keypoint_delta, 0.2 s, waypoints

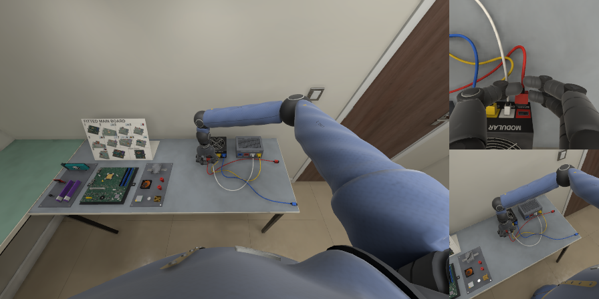R -118 846 578, 0 100 0, -100 0 3, 4, tips 0 -15 158, 15 7 158, -15 17 162. Base. Camera 1699, 0 77 63, 100 0 0

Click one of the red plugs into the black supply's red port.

R500509510495501499504501498t500504498i500501500m500491496 B500500500
